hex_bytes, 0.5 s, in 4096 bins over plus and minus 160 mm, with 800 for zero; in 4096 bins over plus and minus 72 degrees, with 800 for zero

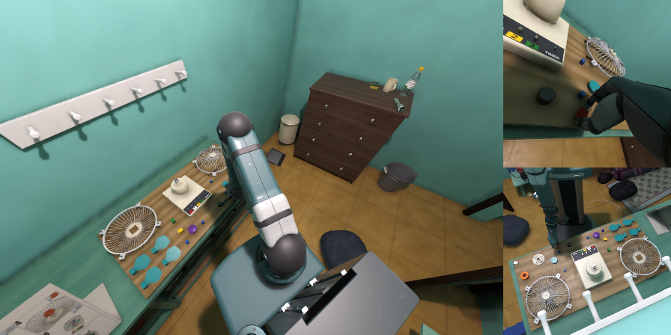R -118 854 500, -1 100 0, -42 0 91, 8, tips 15 30 124, 16 63 125, 6 44 69. Base. Camera 1666, 0 77 64, 100 0 0

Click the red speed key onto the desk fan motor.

99A8166D18017FC77EFFF8008008008008008008018027CA800800800
